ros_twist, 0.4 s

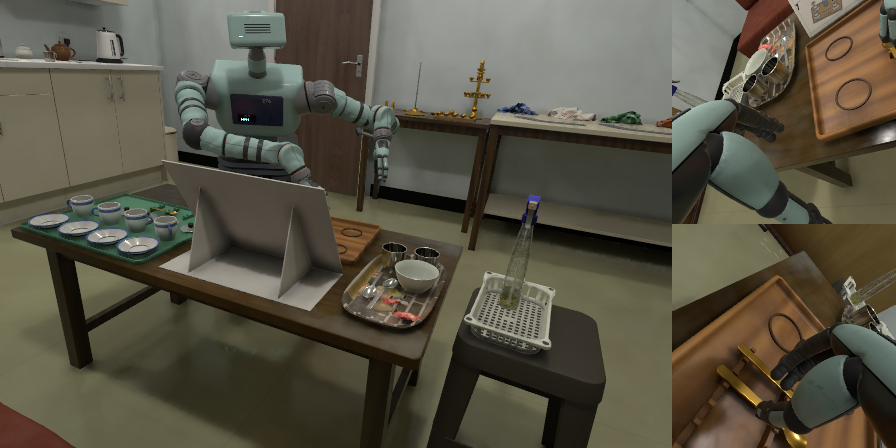R 537 209 52, 0 0 -100, 46 89 0, 22, tips 13 22 104, 18 56 105, 4 56 105. L 450 420 165, 0 0 -100, -100 0 0, 81, tips 13 11 103, 18 -89 104, 3 -89 105. Base. Camera 1774 108 497, -92 12 -36, 11 99 6

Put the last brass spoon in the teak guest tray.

right_twist: {linear: {x: -0.018, y: -0.093, z: 0.038}, angular: {x: 0.00, y: 0.01, z: 0.28}}
right_gripper: {position: 0.022}
right_thumb: {thumb_x: 0.000, thumb_y: 0.000, thumb_z: 0.000}
right_index: {index_x: 0.000, index_y: 0.000, index_z: 0.000}
right_middle: {middle_x: 0.000, middle_y: 0.000, middle_z: 0.000}
left_twist: {linear: {x: 0.000, y: 0.000, z: 0.000}, angular: {x: 0.00, y: 0.00, z: 0.00}}
left_gripper: {position: 0.081}
left_thumb: {thumb_x: 0.000, thumb_y: 0.000, thumb_z: 0.000}
left_index: {index_x: 0.000, index_y: 0.000, index_z: 0.000}
left_middle: {middle_x: 0.000, middle_y: 0.000, middle_z: 0.000}
cmd_vel: {linear: {x: 0.000, y: 0.000}, angular: {z: 0.000}}
